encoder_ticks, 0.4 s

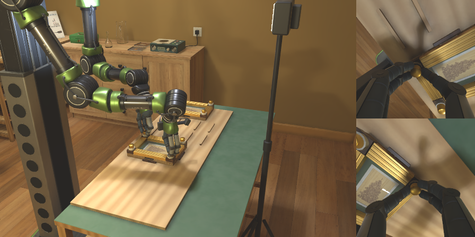R joints -7 20 72 32 -111 62, 547 -119 888, 4 -5 -100, 65 -75 6, 13, tips 0 -18 144, 12 12 146, -12 13 146. L joints -30 -11 109 9 -62 165, 389 28 886, -5 4 -100, 72 -69 -6, 14, tips 0 19 144, 12 -11 146, -12 -13 146. Torso joints 741. Camera 888 -1212 1572, -25 87 -43, 96 27 -1
1972,2274,2865,2410,784,2756,13,0,-18,144,12,12,146,-12,13,146,1707,1919,3286,2154,1340,3922,14,0,19,144,12,-11,146,-12,-13,146,741

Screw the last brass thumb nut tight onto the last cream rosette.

1982,2184,2993,2443,1087,3261,0,0,-9,141,12,3,143,-12,4,143,1776,1975,3235,2438,1079,3303,0,0,13,142,12,-7,144,-12,-5,143,741
